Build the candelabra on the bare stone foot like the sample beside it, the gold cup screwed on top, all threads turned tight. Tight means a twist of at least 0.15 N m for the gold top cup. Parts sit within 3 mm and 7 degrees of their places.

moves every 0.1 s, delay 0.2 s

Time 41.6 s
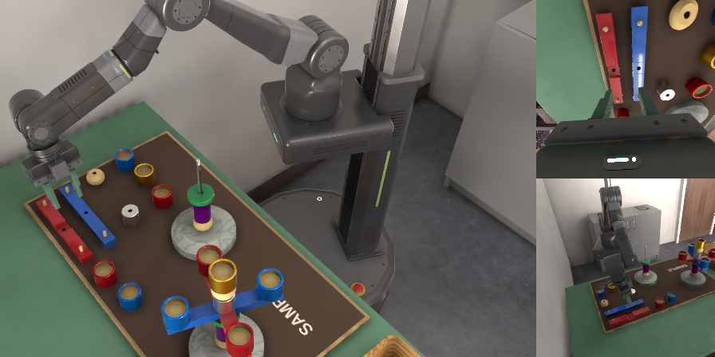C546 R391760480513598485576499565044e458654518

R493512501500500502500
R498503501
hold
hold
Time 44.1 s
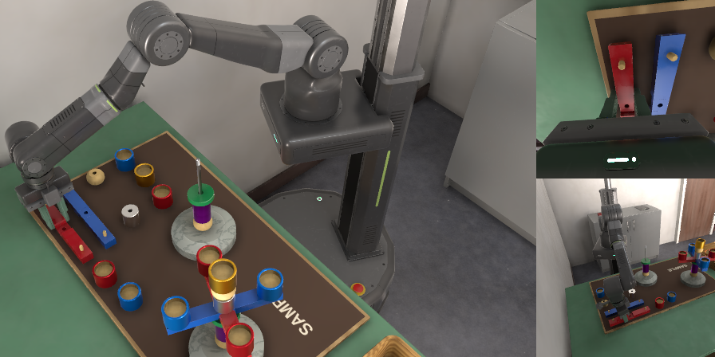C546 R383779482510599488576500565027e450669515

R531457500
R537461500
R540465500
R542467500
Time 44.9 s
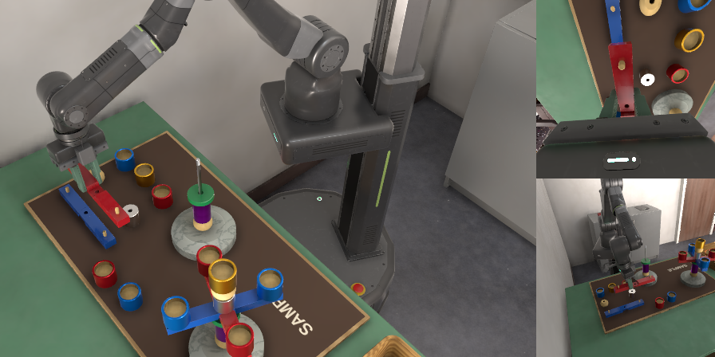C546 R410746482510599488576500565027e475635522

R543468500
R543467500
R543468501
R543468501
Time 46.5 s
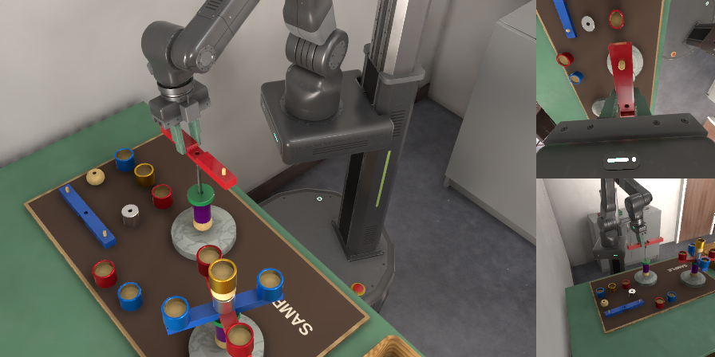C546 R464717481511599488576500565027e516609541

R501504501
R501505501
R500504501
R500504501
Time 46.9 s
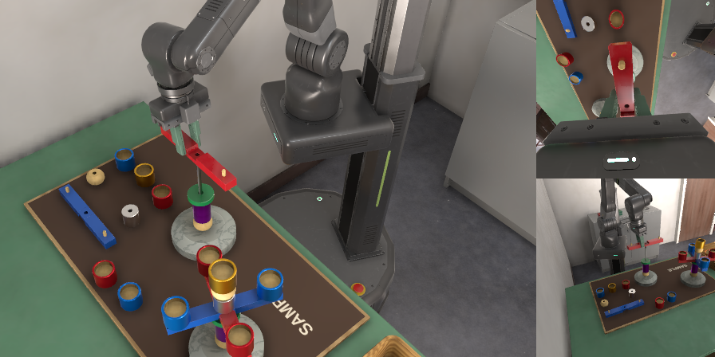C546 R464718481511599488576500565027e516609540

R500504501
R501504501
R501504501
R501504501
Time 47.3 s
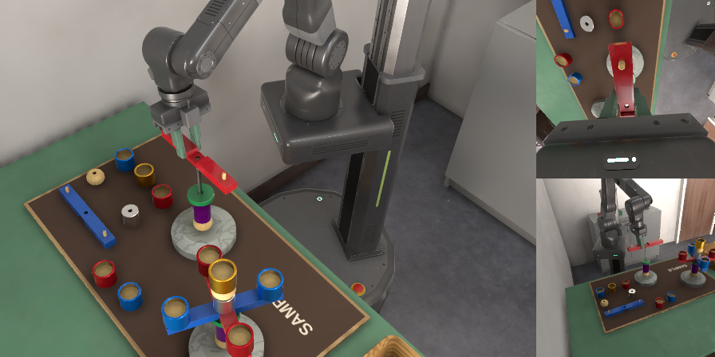C546 R464720481511599488576500565027e515610539

R500504501
R500504501
R500503501
hold
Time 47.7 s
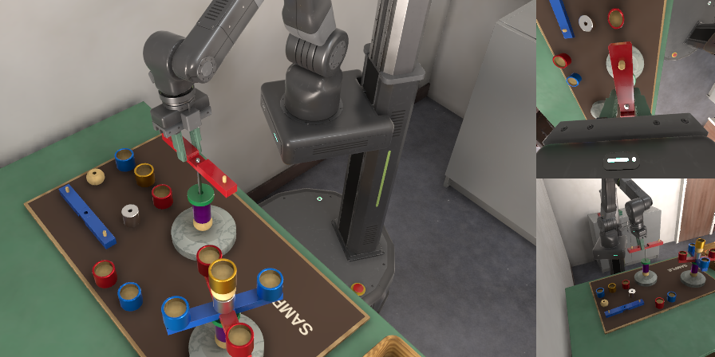C546 R464722481511599488576500565027e514610538

hold
hold
R501509501
R501520501
R500526501
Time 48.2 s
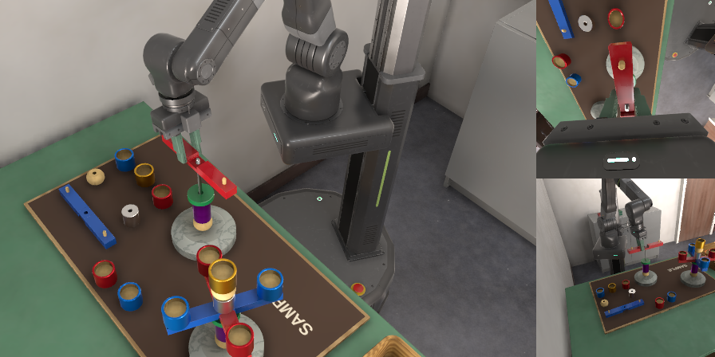C546 R464723481511599488576500565027e514610538

R500526501
R500526501
R501526501
R501521501
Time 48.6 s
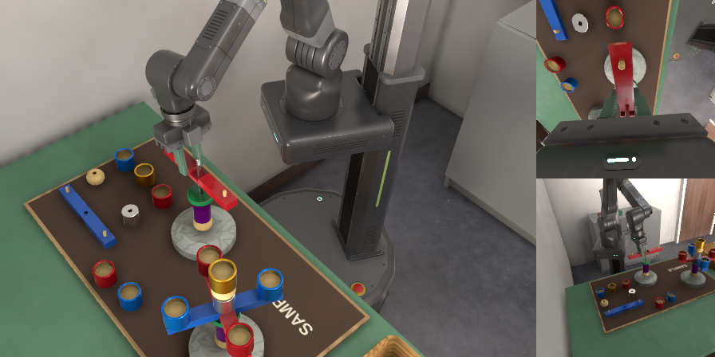C546 R464734481511599488576500565027e510613532

R501514501
R500507501
hold
hold
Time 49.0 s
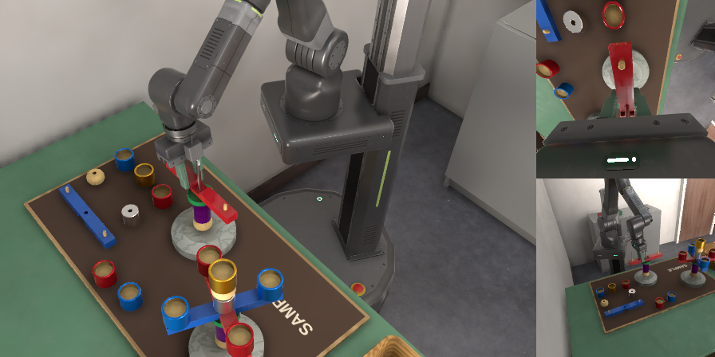C546 R464743481511599488576500565027e506616527

R500499501
hold
R501499501
hold
R501499501500500500513
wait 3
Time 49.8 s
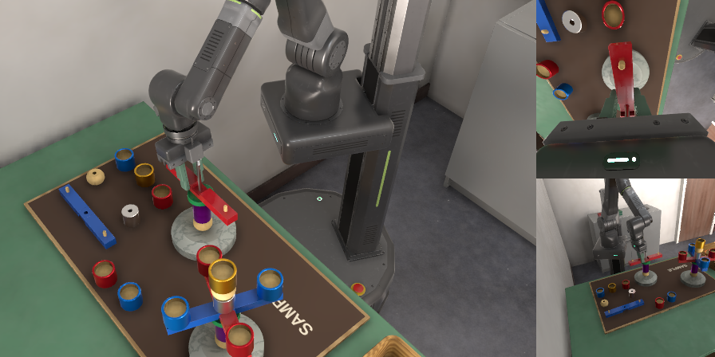C546 R464744481511599488576500565027e506616527

hold
R500500501
hold
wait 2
R500485501
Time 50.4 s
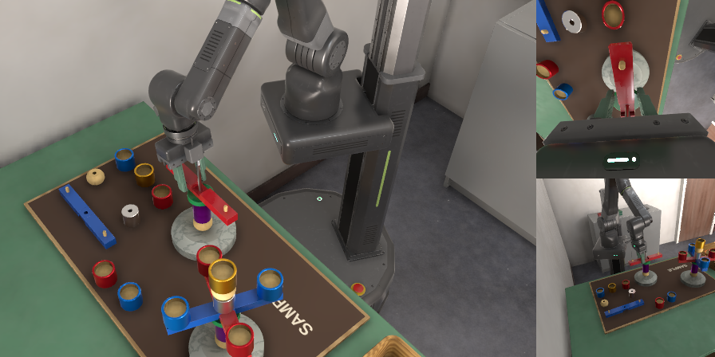C546 R464744481511599488576500565040e506616527

R497471502
R487465504
R475467505500500500505
R463482507
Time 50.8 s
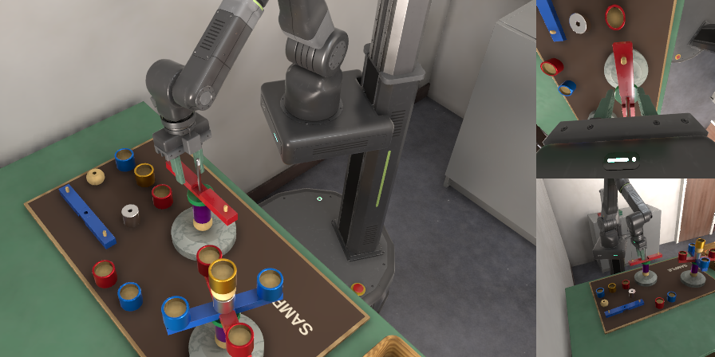C546 R463736481510599488576500565040e508614530

R455500508
R452513508
R454518508
R455519508
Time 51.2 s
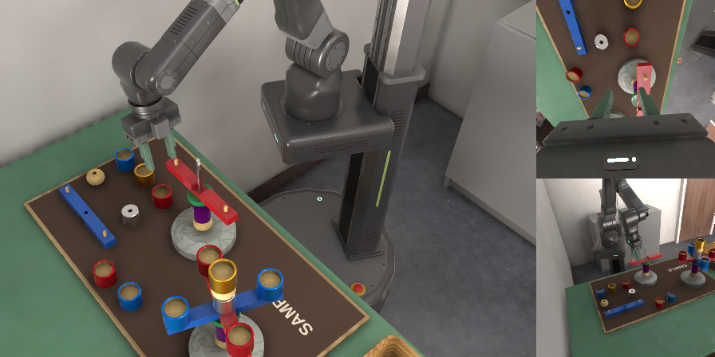C546 R446731484511599488576500565045e503615532

R455519508
R455519509
R455519509
R455519508
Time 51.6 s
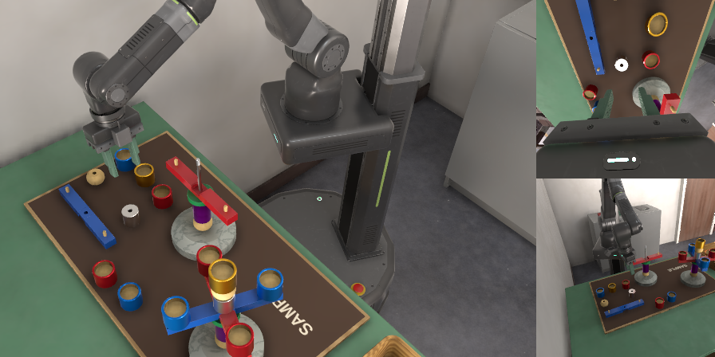C546 R425739487511599488576499565045e487624527

R456521508
R460526507500501501500
R464531506
R472537505
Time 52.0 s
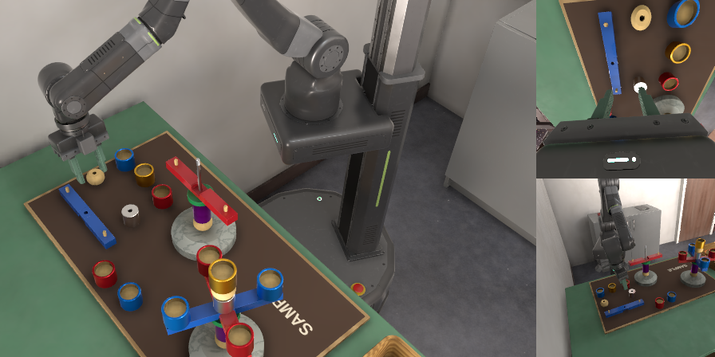C546 R405749490511599489576499565045e472635525

R481541504
R490535503
R496525502
R500513501
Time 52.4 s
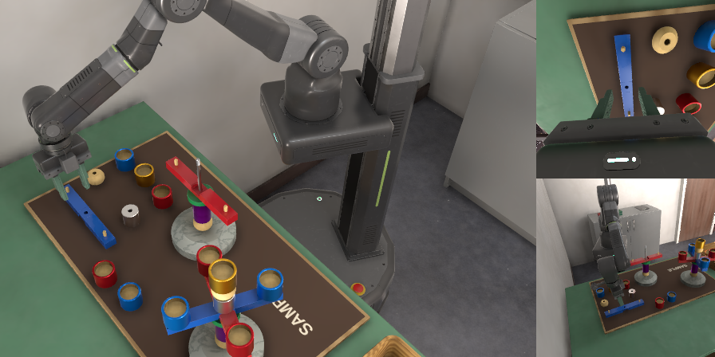C546 R394766492511599489576499565045e459650522

R501504500
hold
hold
R502508503
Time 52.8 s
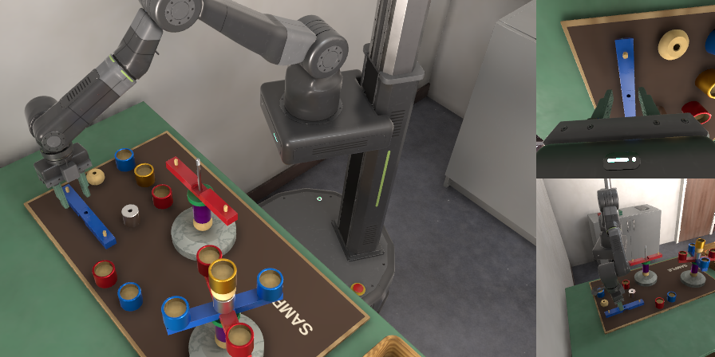C546 R393771492510599488576500565045e456654521

R503518505
R503522504
R501520501
R501512501
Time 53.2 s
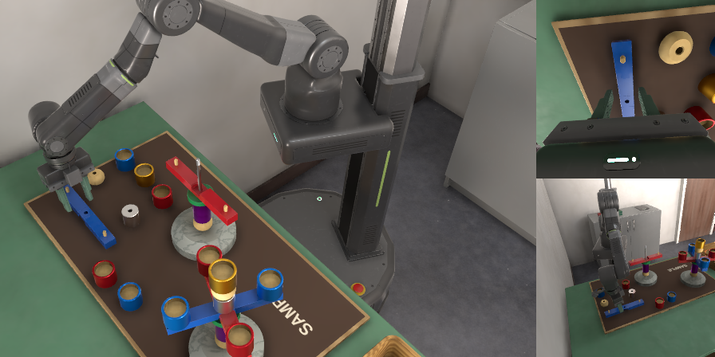C546 R394777493510599488576500565045e455656520

hold
hold
R501499500500500500460
R501499500500500500460
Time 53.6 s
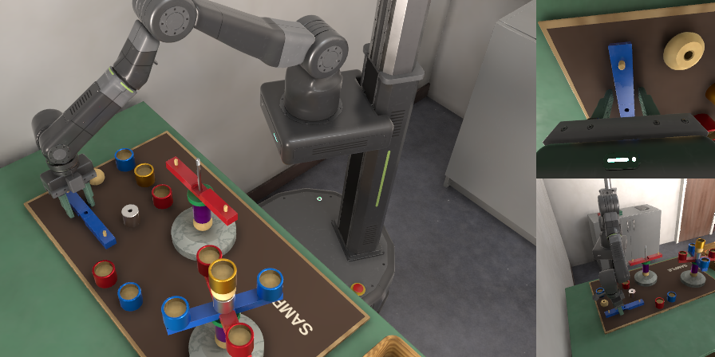C546 R394781493510599488576500565045e453659520

R501499501499500500460
R500499501
R500499501500500500461
hold
hold
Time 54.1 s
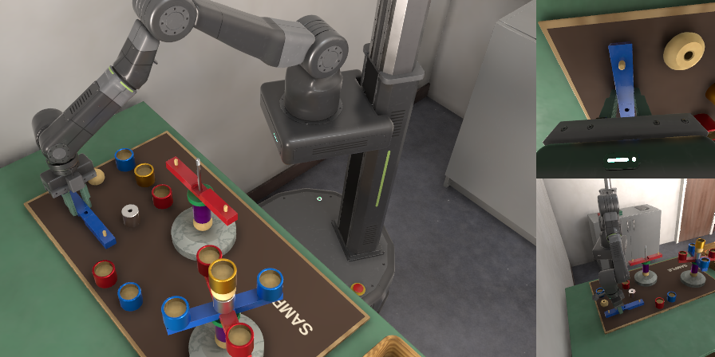C546 R394781493510599488576500565027e453659520

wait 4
R501484500
R502467500
R504453500500499500500
R506448500500497500500
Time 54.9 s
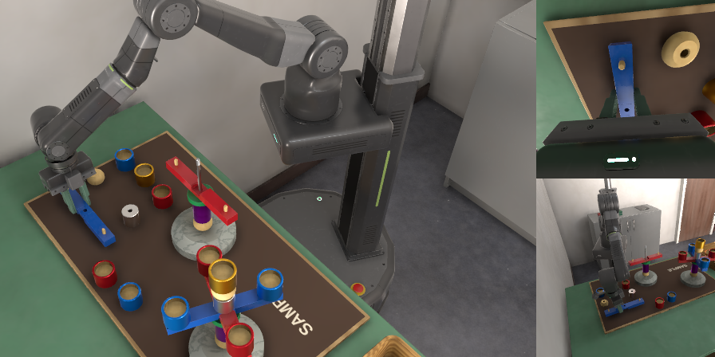C546 R394777493510599488576500565027e454658520

R510446498500494500500
R514447496500491500500
R519448495500488500500
R523450494500485499500
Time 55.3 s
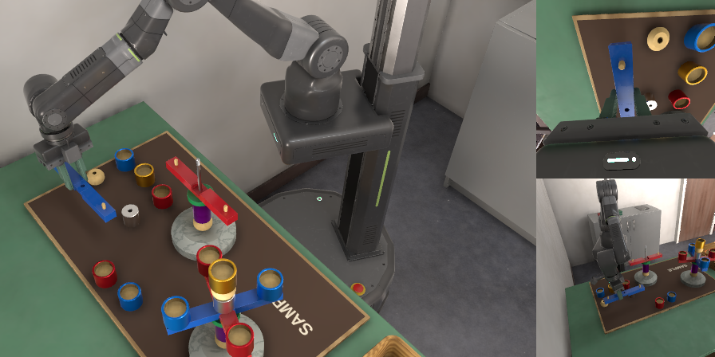C546 R397754492510599489572500570027e462645524

R528454492500482499500
R531457491500480500500
R534461490500479500500
R535465490500478500500
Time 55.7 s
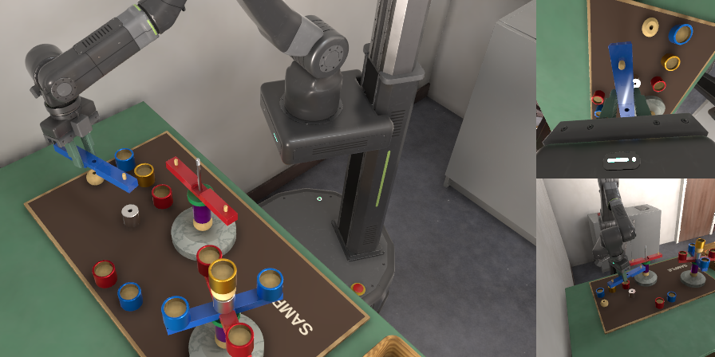C546 R408733489513599492552500585027e474633526

R536471490500478499500
R536474490500478499500
R535476490500477500500
R535478491500477500500
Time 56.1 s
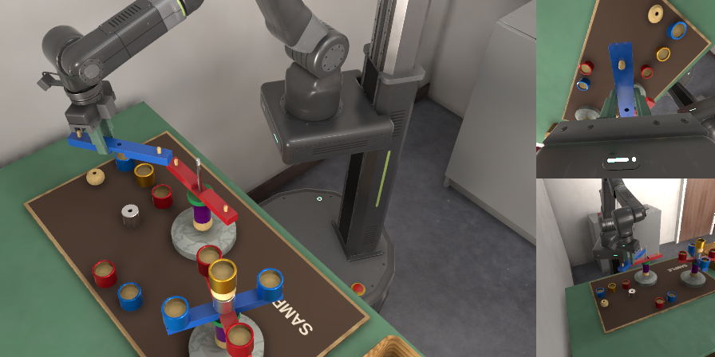C546 R423719484515599497521500598027e487623528

R535480491500478499500
R535481490500478499500
R535484490500477500500
R535487490500477500500
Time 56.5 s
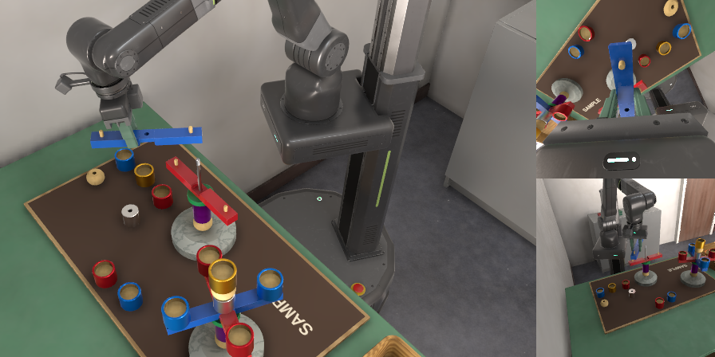C546 R438710479515599502486500599027e498618529

R535492490500478500500
R534499491500478500500
R531513491500479500500
R527527492500482499500
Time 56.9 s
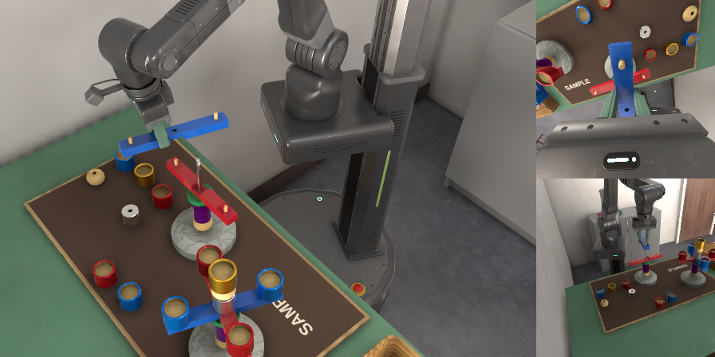C546 R454705474513599507453500588027e508614530

R517531496500489499500
R507526499500496500500
R502515501
hold
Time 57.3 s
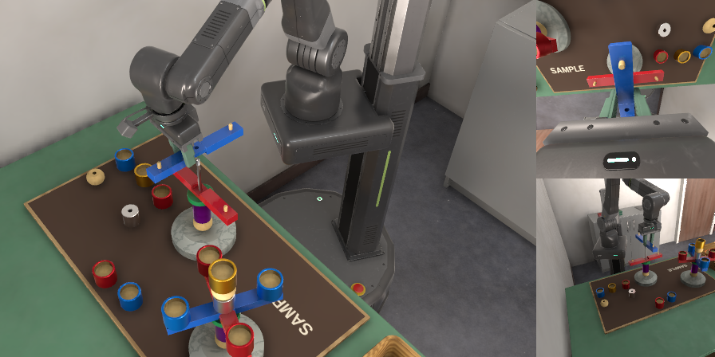C546 R463717471512599511434500575027e511615527

hold
hold
hold
hold
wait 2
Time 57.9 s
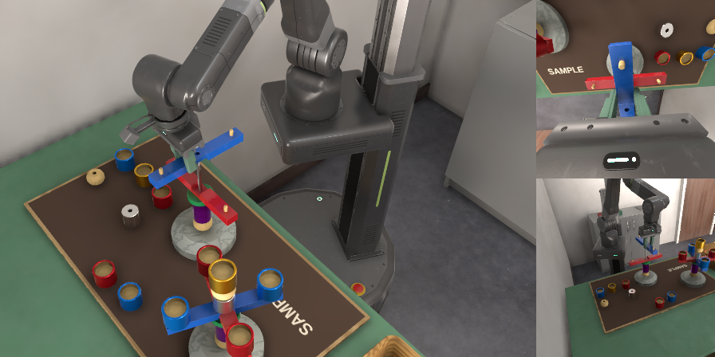C546 R464719471512599511434500575027e511615525

R500500501
R500502501
R500503501
R500504502
R500504502
R500504501
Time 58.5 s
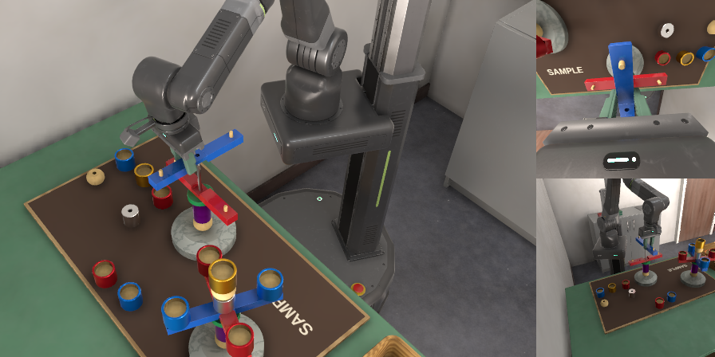C546 R463720471512599511434500575027e510616525

R501504501
R501504501
R501503501
R500503502
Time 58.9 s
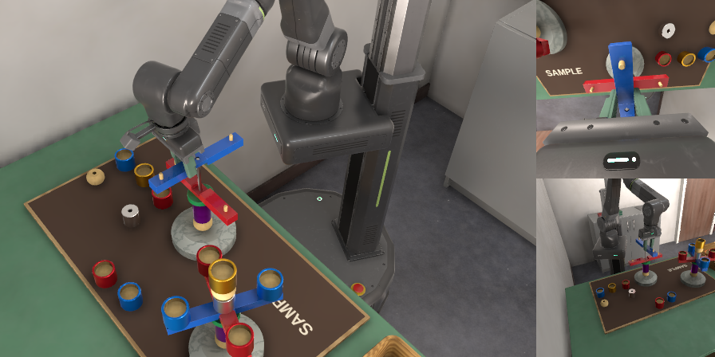C546 R463723471512599511434500575027e510616524

R500504502
R500504501
R501503501
hold
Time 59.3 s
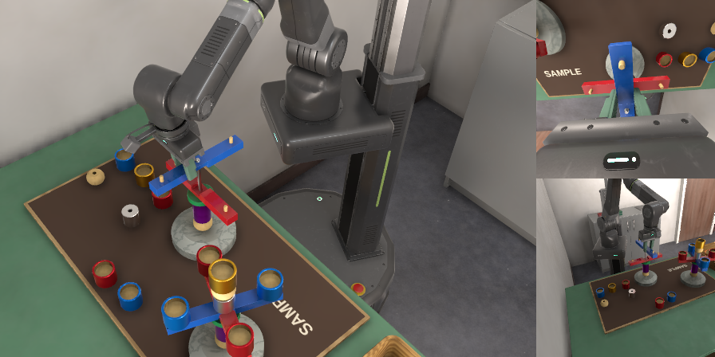C546 R463725471512599511434500575027e509617523

hold
R501500501
R501498500
hold
R501499501
R501502502
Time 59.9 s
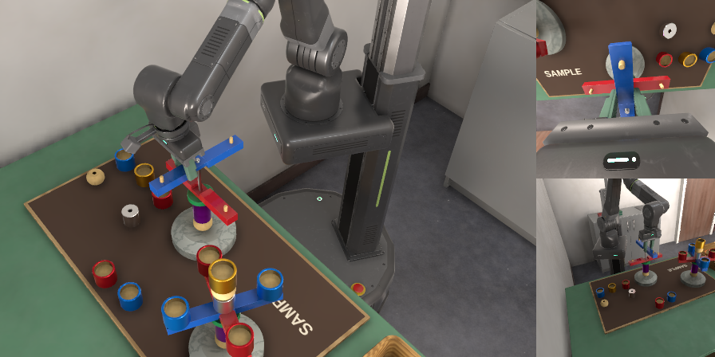C546 R463724471512599511434500575027e509617523

R501503502
hold
hold
R501500502
R501498503
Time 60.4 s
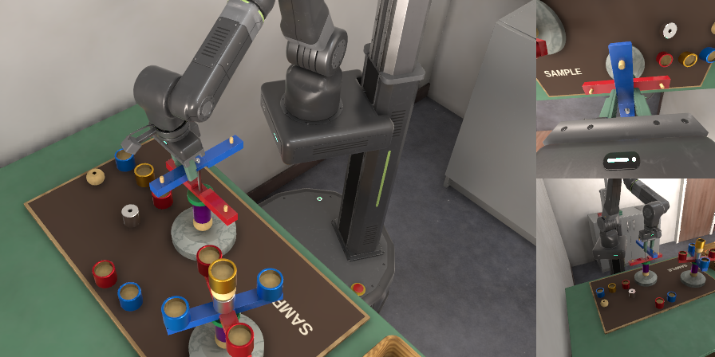C546 R463725471512599511434500575027e509617523

hold
R500499502
R500501501
R500503501
hold
